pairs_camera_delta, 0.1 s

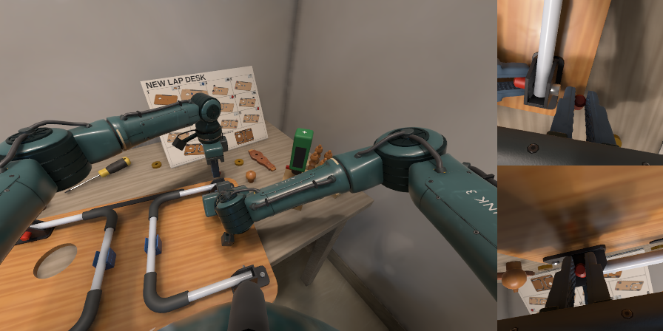R -79 81 569, -26 -5 96, -95 20 -25, 13. L -105 18 610, 1 77 64, -32 -60 73, 14. Base. Head 0 40. Camera 462, 0 -77 -64

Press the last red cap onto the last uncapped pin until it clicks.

R: position x=-1 y=-1 z=+1 rotation rx=-0.1 ry=+0.0 rz=+0.0 grip=-13 | L: position x=-22 y=-23 z=-18 rotation rx=+0.0 ry=-0.1 rz=+0.0 grip=-14 | base forward=+0 left=+0 turn_left=+0.0
